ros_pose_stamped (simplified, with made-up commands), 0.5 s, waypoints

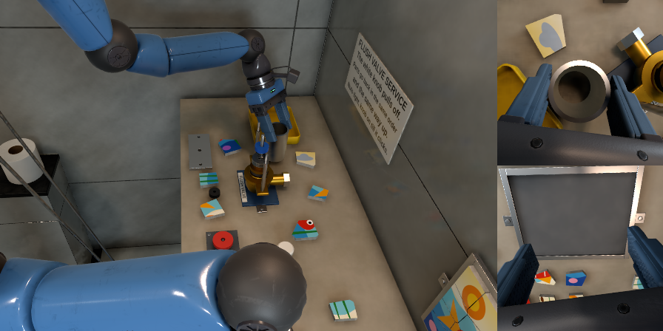R 328 -324 198, 0 0 -100, 0 100 0, 94. L 589 246 97, 28 -41 -86, -82 -57 0, 58. Base. Camera 253 -473 722, 25 68 -69, 96 -29 6
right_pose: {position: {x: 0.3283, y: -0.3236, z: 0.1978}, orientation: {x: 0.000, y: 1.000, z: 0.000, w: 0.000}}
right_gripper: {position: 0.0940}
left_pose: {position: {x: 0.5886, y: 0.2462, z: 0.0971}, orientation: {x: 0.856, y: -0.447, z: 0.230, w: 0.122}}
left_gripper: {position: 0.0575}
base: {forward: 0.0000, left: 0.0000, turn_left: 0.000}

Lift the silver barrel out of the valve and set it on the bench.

right_pose: {position: {x: 0.3274, y: -0.3242, z: 0.1978}, orientation: {x: 0.000, y: 1.000, z: 0.000, w: 0.001}}
left_pose: {position: {x: 0.5881, y: 0.2460, z: 0.0839}, orientation: {x: 0.856, y: -0.447, z: 0.230, w: 0.122}}
left_gripper: {position: 0.0715}
base: {forward: 0.0001, left: 0.0000, turn_left: 0.000}
